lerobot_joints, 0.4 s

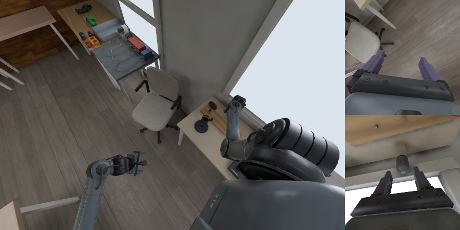R joints 0 8 70 75 23 -57 12, 117 -748 177, -11 -44 -89, 97 -23 0, 58. L joints 40 18 -64 82 -74 -32 164, 400 2 248, -8 -30 -95, -53 82 -22, 94. Torso joints 733. Base. Camera 199 -49 1046, 28 -35 -89, -78 -62 0
{"right_j1.pos": 0.0, "right_j2.pos": 7.5, "right_j3.pos": 69.6, "right_j4.pos": 74.6, "right_j5.pos": 22.8, "right_j6.pos": -57.1, "right_j7.pos": 12.4, "right_grip.pos": 62, "left_j1.pos": 39.6, "left_j2.pos": 18.4, "left_j3.pos": -63.5, "left_j4.pos": 82.0, "left_j5.pos": -74.4, "left_j6.pos": -31.7, "left_j7.pos": 164.0, "left_grip.pos": 100, "t1.pos": 733.5, "forward.pos": 0.0, "left.pos": 0.0, "turn_left.pos": 0.0}

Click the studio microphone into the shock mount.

{"right_j1.pos": 0.8, "right_j2.pos": 9.0, "right_j3.pos": 71.0, "right_j4.pos": 70.5, "right_j5.pos": 20.6, "right_j6.pos": -54.4, "right_j7.pos": 12.9, "right_grip.pos": 62, "left_j1.pos": 39.6, "left_j2.pos": 18.3, "left_j3.pos": -63.5, "left_j4.pos": 82.0, "left_j5.pos": -74.4, "left_j6.pos": -31.7, "left_j7.pos": 164.0, "left_grip.pos": 100, "t1.pos": 733.4, "forward.pos": -0.1, "left.pos": -0.1, "turn_left.pos": 0.0}
